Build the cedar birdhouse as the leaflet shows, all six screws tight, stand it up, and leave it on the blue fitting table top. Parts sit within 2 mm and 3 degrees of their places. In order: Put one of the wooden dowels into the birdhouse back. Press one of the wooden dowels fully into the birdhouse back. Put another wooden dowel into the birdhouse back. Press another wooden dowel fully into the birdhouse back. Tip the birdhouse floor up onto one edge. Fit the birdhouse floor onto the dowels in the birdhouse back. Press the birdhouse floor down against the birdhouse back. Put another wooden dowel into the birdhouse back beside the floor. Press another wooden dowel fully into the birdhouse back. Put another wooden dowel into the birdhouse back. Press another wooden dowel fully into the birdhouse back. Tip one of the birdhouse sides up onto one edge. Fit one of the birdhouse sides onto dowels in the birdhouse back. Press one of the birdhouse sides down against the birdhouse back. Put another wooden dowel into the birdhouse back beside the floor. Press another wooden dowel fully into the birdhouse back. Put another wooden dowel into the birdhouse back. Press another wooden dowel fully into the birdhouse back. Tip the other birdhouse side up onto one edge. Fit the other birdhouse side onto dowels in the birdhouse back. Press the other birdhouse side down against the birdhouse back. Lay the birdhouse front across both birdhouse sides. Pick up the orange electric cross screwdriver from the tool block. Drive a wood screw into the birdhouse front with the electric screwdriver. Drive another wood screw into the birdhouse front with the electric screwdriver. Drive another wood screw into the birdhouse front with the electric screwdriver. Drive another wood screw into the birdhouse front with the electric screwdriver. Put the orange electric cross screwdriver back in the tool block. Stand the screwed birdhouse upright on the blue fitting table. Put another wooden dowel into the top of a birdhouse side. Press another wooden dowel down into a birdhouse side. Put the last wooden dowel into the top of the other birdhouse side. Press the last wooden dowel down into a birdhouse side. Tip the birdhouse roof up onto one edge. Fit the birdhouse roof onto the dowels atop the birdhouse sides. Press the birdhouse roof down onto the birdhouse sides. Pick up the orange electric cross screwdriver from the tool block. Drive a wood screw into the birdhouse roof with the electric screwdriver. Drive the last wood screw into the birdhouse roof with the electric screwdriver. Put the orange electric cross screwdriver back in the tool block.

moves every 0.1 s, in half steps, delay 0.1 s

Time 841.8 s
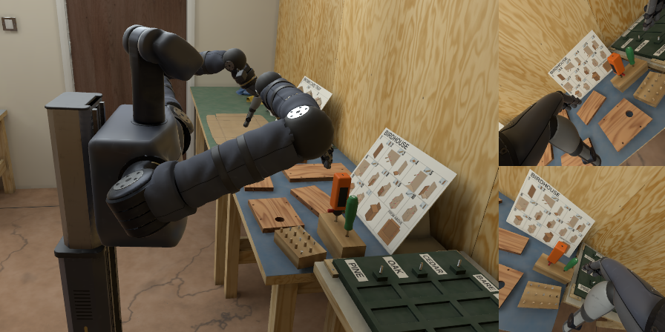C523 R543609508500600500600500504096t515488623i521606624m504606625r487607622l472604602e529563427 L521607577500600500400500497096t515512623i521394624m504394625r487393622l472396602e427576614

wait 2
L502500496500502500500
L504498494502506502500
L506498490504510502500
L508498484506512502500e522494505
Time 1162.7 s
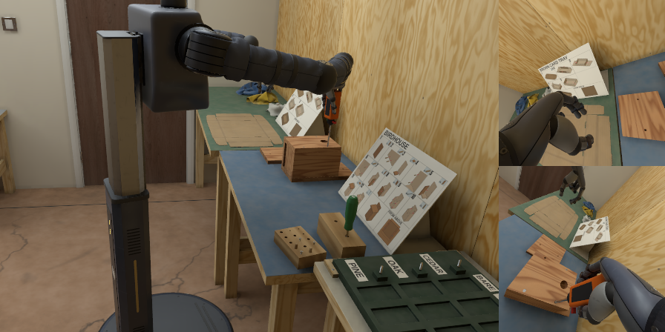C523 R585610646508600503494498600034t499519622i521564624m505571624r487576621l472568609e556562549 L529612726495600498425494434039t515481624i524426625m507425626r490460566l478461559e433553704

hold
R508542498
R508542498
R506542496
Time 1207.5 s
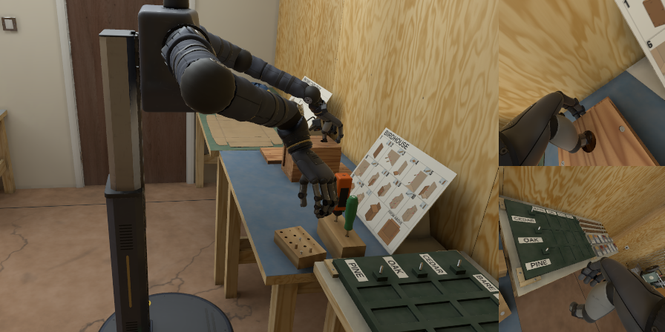C523 R546622470494600493571499430045t515517624i521577625m505577625r488578622l473580609e485545431 L597649664500600500402500479024t515474624i523435625m507435626r490460564l479461558e500574680

L470470493504500482500t506453475r500500497l500500498
L458458491505500474500r500500497l500500498
L448454491507500468500r500500497l500499498e433498546
L444454489507500468500
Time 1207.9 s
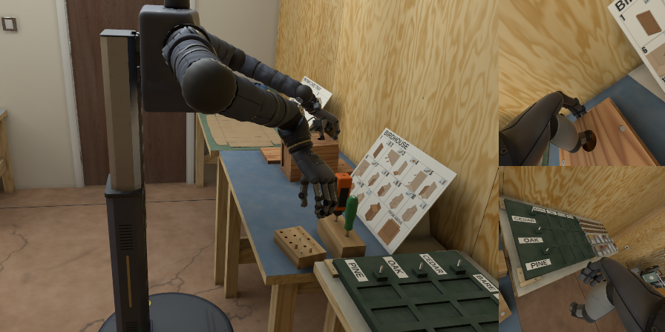C523 R547622470494600493571499430045t515517624i521577625m505577625r488578622l473580609e485545431 L592645663512599503403513479023t515473624i525435625m508435626r490460561l479461555e491574686

L444460487507500468500r500499497l500499498
R500500500 L444464489507500468500
L440468489507500468500
L436474487507500468500t506453474r499499499l500499498
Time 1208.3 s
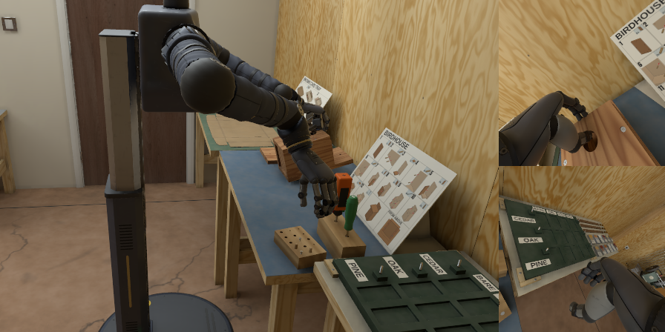C523 R546622470494600493571499430045t515517624i521577625m505577625r488578622l473580609e485545431 L581636660535593508409536480023t515473624i525435625m509435626r490459558l479459553e476575694

L434478486507502466500
L434484486507502466500
L436486487507500468500r500499499e452508507
L438488487507500472500e460504505
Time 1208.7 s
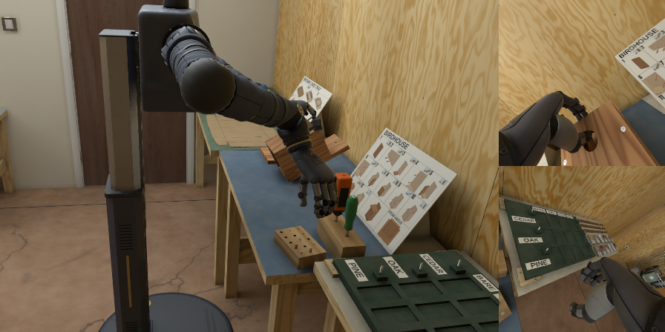C523 R546622470494600493571499430045t515517624i521577625m505577625r488578622l473580609e485545431 L569630658557581512421558483023t515473624i525435625m509435626r490458557l478458551e462578697

L450488483507500476500e472506501
L471484475504502482500
L493484460502502490500
L509486444502502496500t508452474
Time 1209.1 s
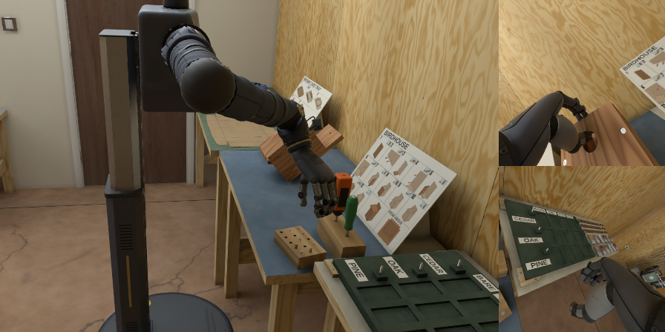C523 R546622470494600493571499430045t515517624i521577625m505577625r488578622l473580609e485546431 L559626654570570514432572485023t514474624i525436625m509436626r490458556l478458551e456579697

L515494442502504498500
L509502454t511451473i496522490
L495508472500502494500
L474510485502500486500
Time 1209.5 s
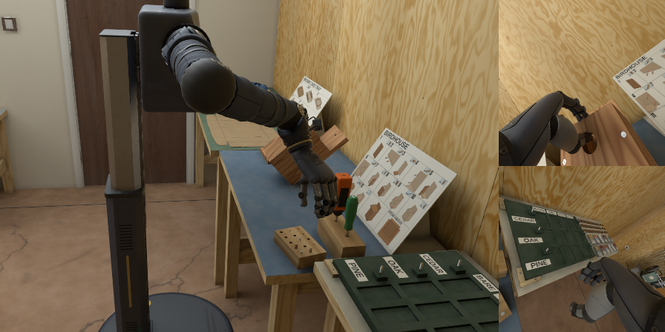C523 R547622470494600493571499430045t515517624i521577625m505577625r488578622l473580609e485546431 L561626643572568514433573488023t514475624i525437625m509436625r490458556l478458551e461586693

L454512491504500480500
L438516487505500474500e476518493
L432520486505500470500
L434524486507500470500
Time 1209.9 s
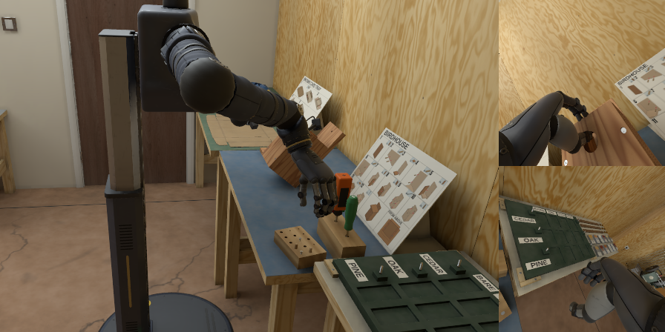C523 R546622470494600493571499430045t515517624i521577625m505577625r488578622l473580609e485545431 L554626641581556516445583489023t516474624i526436625m509436626r490458556l478458551e457589692

L434528486507500470500
L434532486507502470500
L438536487507502470500
L442538489507500472500
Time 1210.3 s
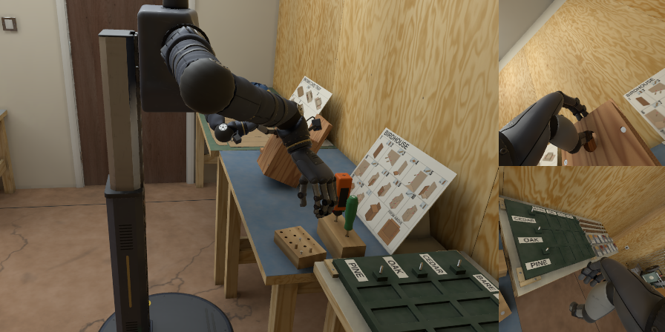C523 R546622470494600493571499430045t515517624i521577625m505577625r488578622l473580609e485546431 L540628638592534517466594493023t516473624i526436625m509435626r490458556l478458551e452595688

L448540489505500474500
L456540491505500476500
L462538493505500478500
L468536493504500482500
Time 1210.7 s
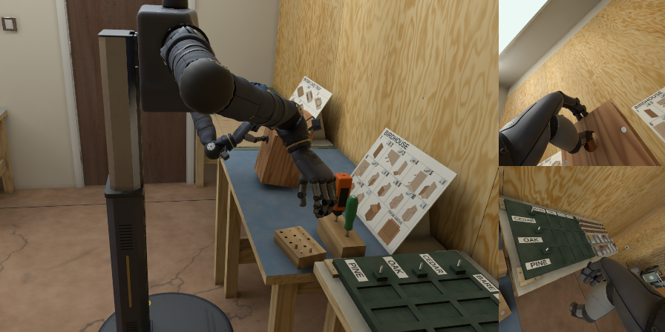C523 R546622470494600493571499430045t515517624i521577625m505577625r488578622l473580609e485546431 L528634636598513518488599497023t516473624i526436625m509435626r490458556l478458551e449603682

L474532493504500486500t508452474i494524490r500499500
L482524498504500488500e491522474
L488516500502500494500e484516482
L494510502e486510490
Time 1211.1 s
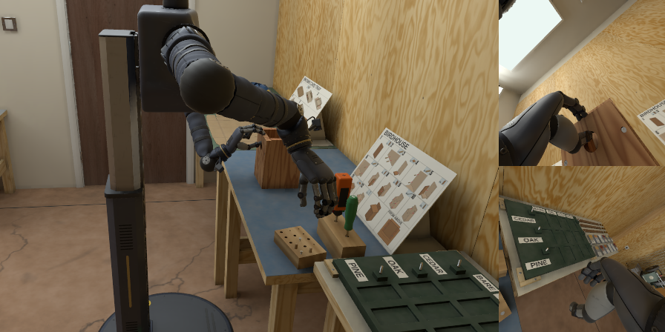C523 R546622470494600493571499430045t515517624i521577625m505577625r488578622l473580609e485545431 L522638634598499518501600500023t516474624i523436625m508436625r490457556l478458551e448608676

Le490504496
L498506502500500502500
hold
hold
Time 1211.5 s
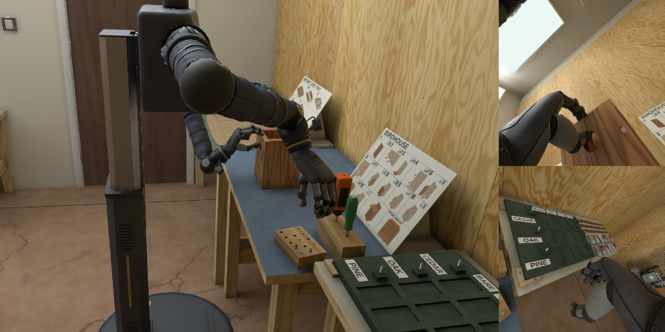C523 R546622470494600493571499430045t515517624i521577625m505577625r488578622l473580609e485545431 L522639634598497518503600501023t516474624i522435625m508436625r490457556l478458551e446609674

L500498500500500500500
hold
hold
hold
L500498500500500500500
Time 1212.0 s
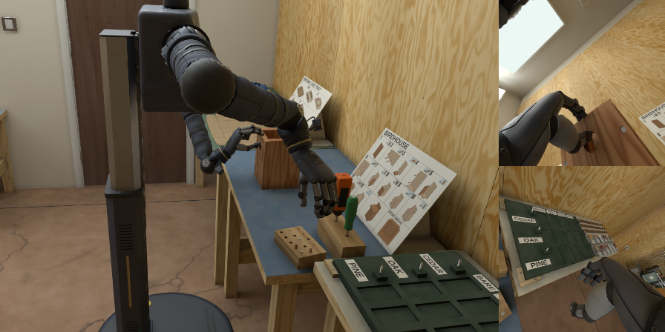C523 R546622470494600493571499430045t515517624i521577625m505577625r488578622l473580609e485546431 L522639634598497518503600501023t516474624i522436625m508436625r490457556l478458551e446609674

hold
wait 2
Lt508452475i498523491m497525487
L498500500t504475492i500511496m498512495
Lt501500500i500499500m501500500
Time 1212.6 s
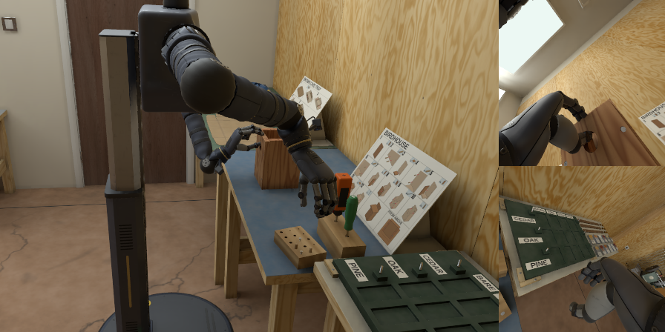C523 R546622470494600493571499430045t515517624i521577625m505577625r488578622l473580609e485545431 L522639634598497518503600502023t515474624i522436625m506436625r490457556l478458551e446609675

Lt501502500i500498500m503499500
Lt501502500i499497500m501497500
Lt501502499i499497500m501496500
Lt500506499i500493500m500492499r500502502l500501502
